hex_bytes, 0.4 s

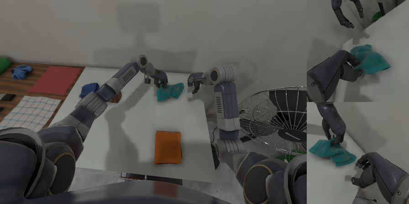R 220 505 420, 0 100 -1, -17 0 98, 40, tips 15 19 124, 21 74 125, 4 75 125, -13 75 122, -27 77 109. L 46 573 493, 2 100 5, -99 3 -16, 6, tips 16 -40 122, 22 -61 126, 4 -61 126, -13 -54 122, -28 -56 109. Base. Head 5 57. Camera 1432, 0 84 54, 100 0 0

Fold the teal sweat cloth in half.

7F880D80880080080085C7FE7DB8007FF8208008008277FF8008298007FF8288008518218698057E881DFFF800800800800800800800800800800800800800800800800800800800800
